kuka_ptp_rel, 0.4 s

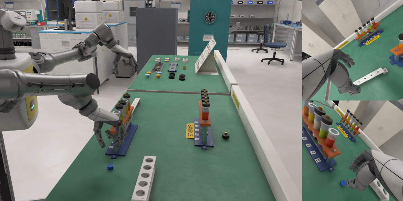R joints 45 111 -45 134 -103 49 -131, 436 -354 100, 0 0 -100, 100 6 0, 31, tips 15 27 134, 25 74 135, 7 75 136, -11 44 72. L joints 67 67 -37 135 73 -92 62, 559 193 223, 0 0 -100, -96 27 0, 69, tips 12 -8 134, 26 -93 136, 7 -94 136, -11 -44 71. Torso joints 574. Base. Camera 397 -1249 567, 19 92 -33, 98 -21 0

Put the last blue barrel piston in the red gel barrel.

R: PTP_REL {A1 -4.31, A2 -2.32, A3 -3.07, A4 0.30, A5 -8.85, A6 -3.81, A7 3.46}
L: PTP_REL {A1 -0.05, A2 0.08, A3 0.06, A4 0.11, A5 0.03, A6 0.02, A7 0.04}
L: GRIP(68.7)
